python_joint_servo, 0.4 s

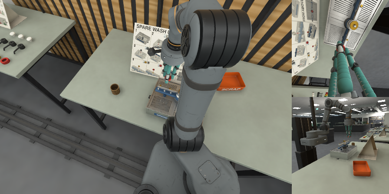R joints -54 33 10 112 -18 67 33, 437 241 1029, 2 1 -100, -50 -86 -1, 29. Torso joints 763. Base. Camera 2 192 1580, 46 17 -87, 35 -94 0
arm.servo_j([-0.946, 0.570, 0.178, 1.950, -0.317, 1.170, 0.583])
arm.gripper.move(0.029)
torso.move(0.763)
base.move(0.000, 0.000, 0.000)

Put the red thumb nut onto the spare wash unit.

arm.servo_j([-0.834, 0.645, 0.000, 2.139, -0.323, 1.172, 0.399])
arm.gripper.move(0.000)
